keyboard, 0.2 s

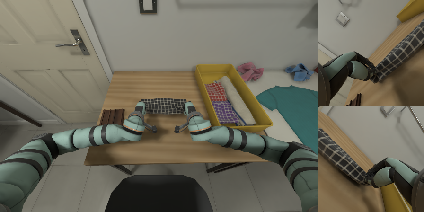R 135 497 336, 0 90 44, 1 -44 90, 0, tips 15 35 103, 19 47 106, 6 45 105. L -80 498 338, 1 90 44, 0 44 -90, 0, tips 14 -40 102, 18 -49 105, 3 -44 103. Base. Head 0 46. Camera 548, 0 81 59, 100 0 0

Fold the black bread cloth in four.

R> f10 s10 k1 L> f10 s9 k1
